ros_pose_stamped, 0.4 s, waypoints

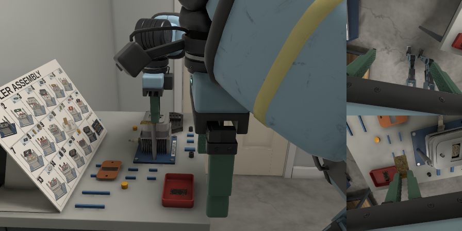R 504 -130 170, 1 1 -100, -4 -100 -1, 13. L 411 287 281, 0 0 -100, 0 -100 0, 110. Base. Camera 452 575 471, 1 -92 -39, -100 -1 0
right_pose: {position: {x: 0.5042, y: -0.1296, z: 0.1696}, orientation: {x: -1.000, y: 0.018, z: -0.003, w: 0.003}}
right_gripper: {position: 0.0127}
left_pose: {position: {x: 0.4113, y: 0.2868, z: 0.2814}, orientation: {x: 1.000, y: 0.000, z: 0.000, w: 0.001}}
left_gripper: {position: 0.1100}
base: {forward: 0.0000, left: 0.0000, turn_left: 0.000}

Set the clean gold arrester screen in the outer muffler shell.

right_pose: {position: {x: 0.4946, y: -0.2191, z: 0.1991}, orientation: {x: -1.000, y: 0.019, z: -0.001, w: 0.002}}
right_gripper: {position: 0.0000}
left_pose: {position: {x: 0.4112, y: 0.2867, z: 0.2816}, orientation: {x: 1.000, y: 0.000, z: 0.000, w: 0.000}}
base: {forward: -0.0001, left: 0.0001, turn_left: 0.000}
